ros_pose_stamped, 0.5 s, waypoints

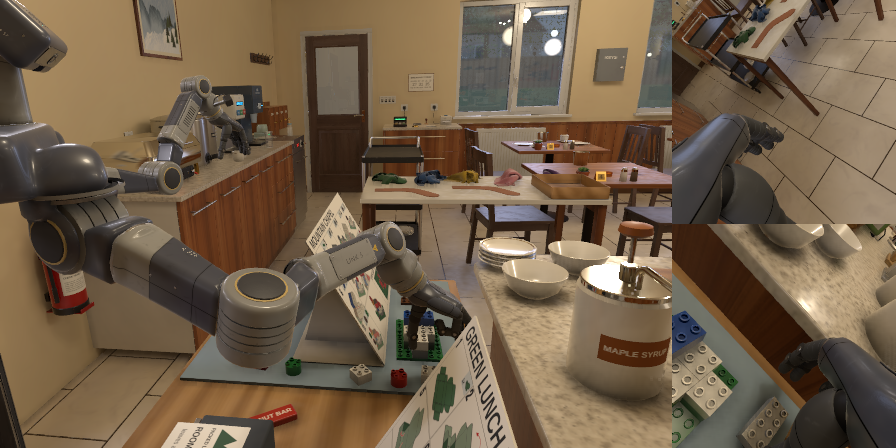R 610 -412 83, 0 0 -100, 87 -50 0, 77, tips 14 1 125, 24 93 125, 6 93 126, -10 40 66, -21 39 59. L 620 470 357, 0 0 -100, -94 -34 0, 96, tips 15 12 123, 21 -106 124, 4 -106 125, -13 -107 122, -28 -104 102. Base. Camera 15 -914 548, 56 77 -29, 80 -60 -3
right_pose: {position: {x: 0.6104, y: -0.4116, z: 0.0833}, orientation: {x: 0.865, y: 0.501, z: 0.000, w: 0.000}}
right_gripper: {position: 0.0773}
right_thumb: {thumb_x: 0.0144, thumb_y: 0.0006, thumb_z: 0.1246}
right_index: {index_x: 0.0240, index_y: 0.0930, index_z: 0.1255}
right_middle: {middle_x: 0.0063, middle_y: 0.0929, middle_z: 0.1256}
right_ring: {ring_x: -0.0097, ring_y: 0.0400, ring_z: 0.0662}
right_little: {little_x: -0.0213, little_y: 0.0393, little_z: 0.0595}
left_pose: {position: {x: 0.6200, y: 0.4697, z: 0.3570}, orientation: {x: 0.818, y: -0.575, z: -0.001, w: 0.001}}
left_gripper: {position: 0.0960}
left_thumb: {thumb_x: 0.0150, thumb_y: 0.0120, thumb_z: 0.1231}
left_index: {index_x: 0.0211, index_y: -0.1057, index_z: 0.1242}
left_middle: {middle_x: 0.0040, middle_y: -0.1062, middle_z: 0.1253}
left_ring: {ring_x: -0.0125, ring_y: -0.1069, ring_z: 0.1215}
left_little: {little_x: -0.0281, little_y: -0.1044, little_z: 0.1022}
base: {forward: 0.0000, left: 0.0000, turn_left: 0.000}

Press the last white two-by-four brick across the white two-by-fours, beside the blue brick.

right_pose: {position: {x: 0.6005, y: -0.4262, z: 0.0573}, orientation: {x: 0.932, y: 0.362, z: -0.001, w: 0.001}}
right_gripper: {position: 0.0771}
right_thumb: {thumb_x: 0.0145, thumb_y: 0.0008, thumb_z: 0.1246}
right_index: {index_x: 0.0239, index_y: 0.0932, index_z: 0.1255}
right_middle: {middle_x: 0.0062, middle_y: 0.0936, middle_z: 0.1255}
right_ring: {ring_x: -0.0098, ring_y: 0.0400, ring_z: 0.0664}
right_little: {little_x: -0.0210, little_y: 0.0395, little_z: 0.0601}
left_pose: {position: {x: 0.6206, y: 0.4700, z: 0.3567}, orientation: {x: 0.815, y: -0.579, z: -0.001, w: 0.000}}
base: {forward: 0.0000, left: -0.0005, turn_left: 0.001}
